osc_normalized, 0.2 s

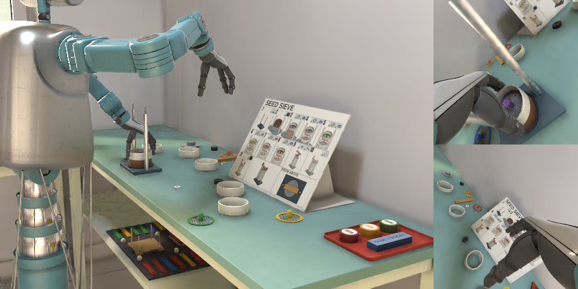R 410 -400 1099, 0 0 -100, 100 0 0, 96, tips 15 -12 123, 21 106 124, 4 106 125. L 435 40 826, 0 -1 -100, -96 27 0, 84, tips 15 1 125, 23 -99 126, 6 -96 126. Base. Camera -676 -1533 1273, 68 70 -21, 72 -69 0

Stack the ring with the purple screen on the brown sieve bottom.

[0.000, 0.000, 0.000, 0.000, 0.000, 0.000, -1.00, 0.000, 0.000, 0.000, 0.000, 0.000, 0.000, 0.000, 0.000, 0.000, 0.000, 0.000, 0.006, 0.000, 0.000, 0.000, -0.45, 0.000, 0.059, -0.006, 0.002, -0.027, -0.006, -0.003, -0.034, 0.000, 0.000, 0.000, 0.000]
